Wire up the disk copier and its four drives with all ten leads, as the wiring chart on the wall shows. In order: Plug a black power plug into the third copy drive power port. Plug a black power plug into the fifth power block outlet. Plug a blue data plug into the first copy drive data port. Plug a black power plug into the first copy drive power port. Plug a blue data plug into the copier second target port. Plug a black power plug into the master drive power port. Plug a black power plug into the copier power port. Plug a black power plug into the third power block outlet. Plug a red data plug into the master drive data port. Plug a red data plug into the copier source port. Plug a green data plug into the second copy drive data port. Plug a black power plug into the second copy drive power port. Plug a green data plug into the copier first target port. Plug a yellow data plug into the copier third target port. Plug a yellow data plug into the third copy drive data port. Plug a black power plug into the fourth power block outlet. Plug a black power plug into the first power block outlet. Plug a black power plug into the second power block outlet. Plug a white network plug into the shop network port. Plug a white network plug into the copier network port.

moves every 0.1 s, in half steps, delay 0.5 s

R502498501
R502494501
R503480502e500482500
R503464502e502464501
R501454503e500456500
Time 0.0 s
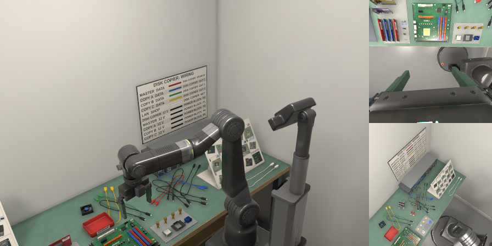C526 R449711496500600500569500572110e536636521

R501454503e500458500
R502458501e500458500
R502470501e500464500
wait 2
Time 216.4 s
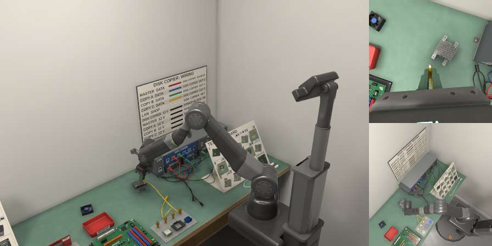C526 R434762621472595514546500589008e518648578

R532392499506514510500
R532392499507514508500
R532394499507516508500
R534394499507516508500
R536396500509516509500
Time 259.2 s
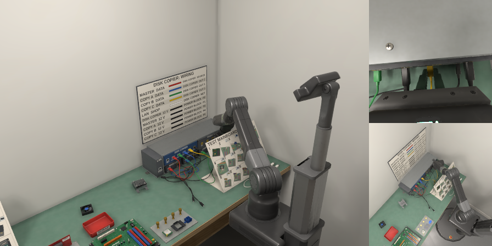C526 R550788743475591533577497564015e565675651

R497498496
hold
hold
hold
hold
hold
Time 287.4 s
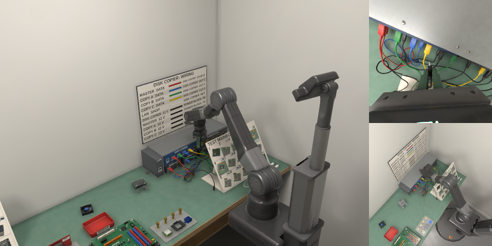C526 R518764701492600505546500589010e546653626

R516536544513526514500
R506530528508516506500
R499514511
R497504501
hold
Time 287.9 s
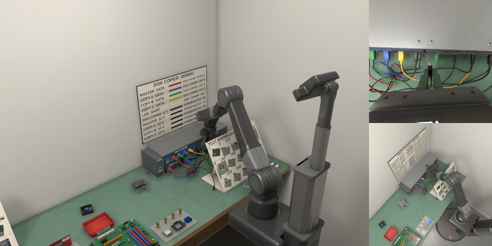C526 R527769714478595523573500568010e554653629

hold
hold
R497498501
R493498505500498500500
R492498507
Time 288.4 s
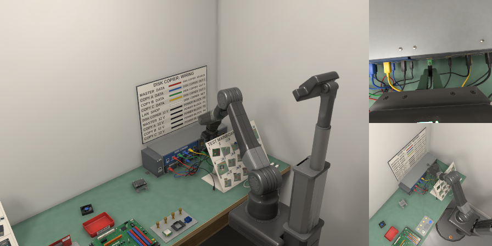C526 R527772717478594526577500564010e553656633

R491498509
R487498511
R484500514
R483500516
R482500518
R485500517
R486500513
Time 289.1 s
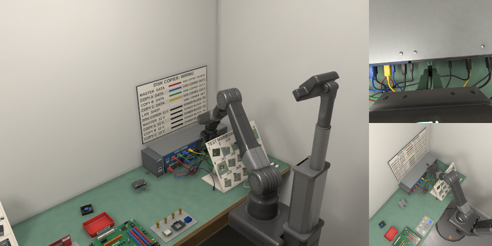C526 R525772719478594525576500565010e552658634

hold
hold
R495500504
R503500495
R504500493
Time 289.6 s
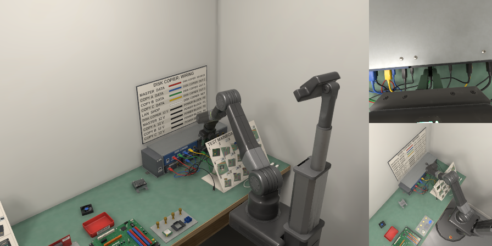C526 R524772720479595524576500565010e551659635

hold
hold
R500498496500500500510
R499498497
hold
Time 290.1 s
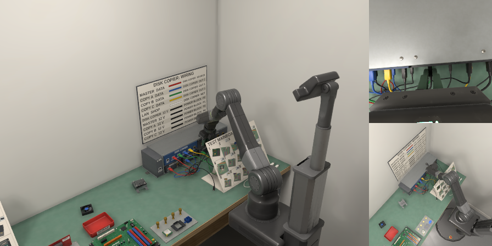C526 R524772720478594526576500565010e552658634

hold
hold
hold
hold
hold
R506468485498500499500
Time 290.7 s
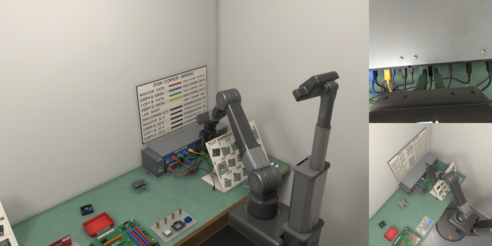C526 R524772720478594526576500565020e552658634

R508440466498500499504
R491446439497498496500
R464472421496496495500
R439490417496496495500
R427496420497496496500
R421496421498496499500
R422496424498496499500
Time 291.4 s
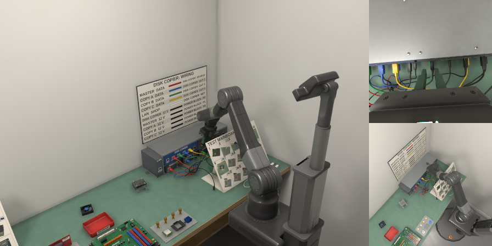C526 R524764713479595525576500565020e553651627

R422496424498494499500
R422498424498494499500
R423498422496496498500
R423496422496494498500
R427498420496488498500
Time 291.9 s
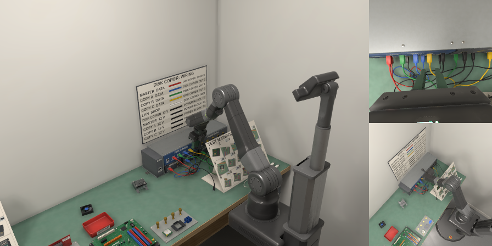C526 R502762690481596521573499568024e545646615

R435498417497480496500
R455500421494466495500
R478502426493456492500
R498504438494450490500
R510504449494450490500
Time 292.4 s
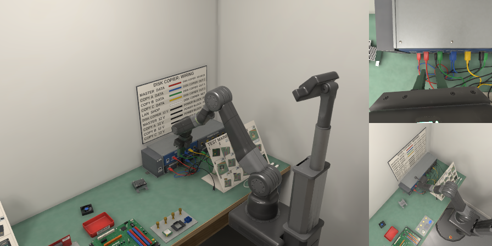C526 R482762671481597518568500573024e535645604

R517504455495450488500
R518504455497450487500
R518504455497450487500
R520504456499450488500
R519504458499450488500
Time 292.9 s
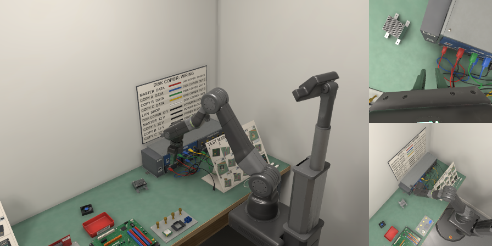C526 R476763653485599506534500594024e532643597

R517504457501450489500
R519504458504450488500
R518504460504450488500
R522506462505452487500
R528508463507454486500
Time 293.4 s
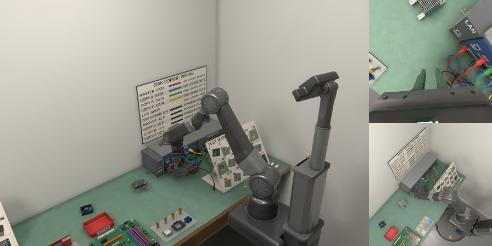C526 R481764641495600500487500599024e532642593

R535512466511456488500
R540514471514458487500
R545516474514460487500
R549518476514464487500
R552520477518466487500
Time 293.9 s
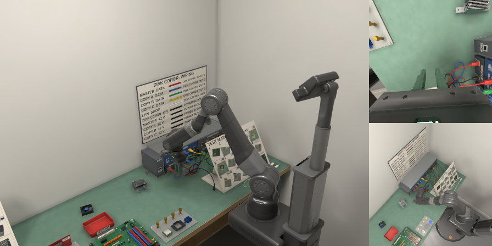C526 R486766630507600504443500582024e531640586

R553520480520466488500
R554520483521468490500
R557520486521468490500
R564522493522470491500
R568526503522476491500
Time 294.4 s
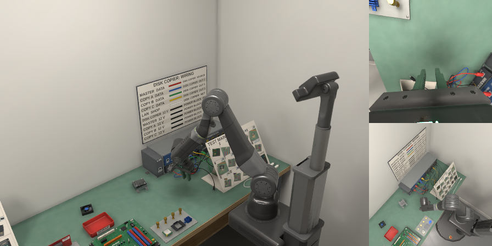C526 R498771623515596522417500556024e531638579

R570526513519482494500
R570524522518486496500
R569522529515492497500
R560520528514496498500
R539512520
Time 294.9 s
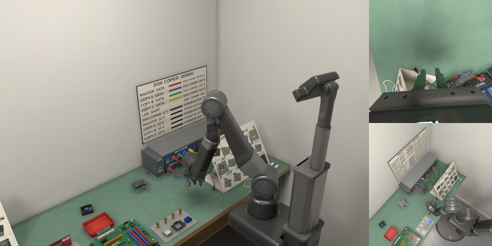C526 R516778620515587547404501529024e528640579

R518506509504498500500
R507502504
hold
hold
hold
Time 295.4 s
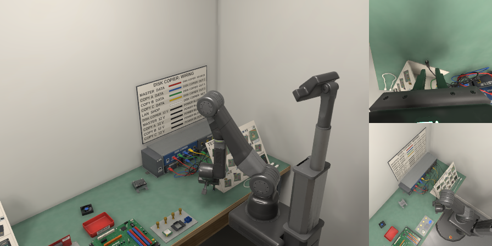C526 R531783626514580558403500524024e527646595

hold
hold
R502500501
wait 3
R506518514500494500496
R512538529500488500500
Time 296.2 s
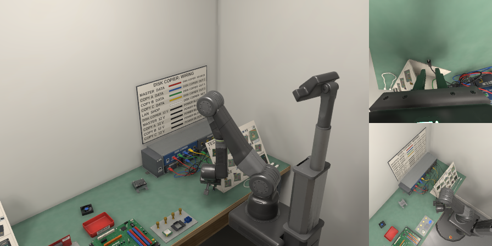C526 R531784627514580558403500523024e527647597

R512546529500490500500
R506540519
R503524508500498500500
R503510504
hold
hold
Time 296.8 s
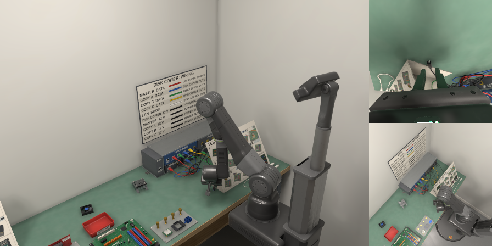C526 R533790631511580559402500518020e526654609

R501498498500500500480
hold
hold
hold
hold
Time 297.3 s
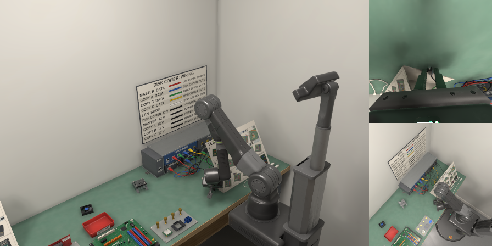C526 R533794633510580559401500517020e525658614

hold
hold
hold
R487484482500498500500
R465470467500496500500
R440476467502494501500
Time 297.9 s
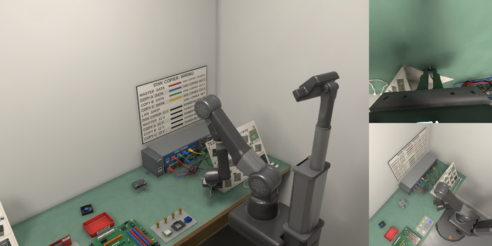C526 R533794633510580559401500517010e525658613

R421492475502492501500
R412498479502490501500
R413500480502490501500
R431512485502492501500
R455524491
R479520496500498500500
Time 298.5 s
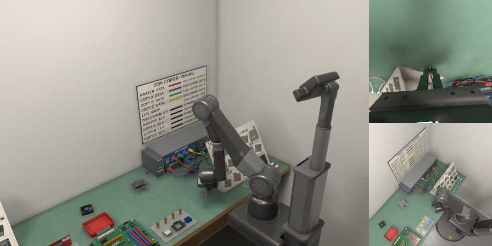C526 R521790627508579560401500512010e519653598

R494510499500498500511
R503502499
hold
hold
hold
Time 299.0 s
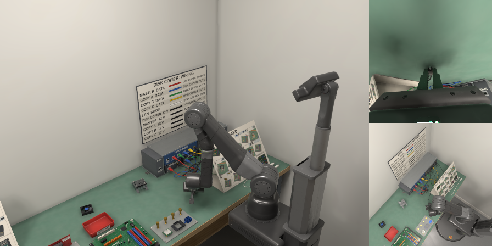C526 R505794624504579561400500507010e511657589

hold
R503496499498500499500
R503482499487500500500
R502466501474500502500
R504468502470500502500
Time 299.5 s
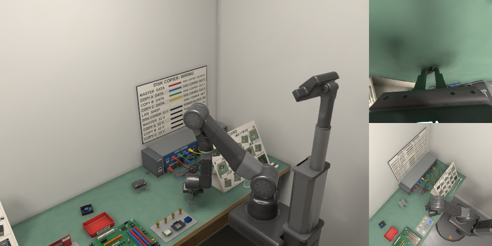C526 R505794624504579561400500506021e510658589

R504482502468500501500
R501490503468500501500
R500494504472500501500
R502494505475500501500
R504494505475500501500
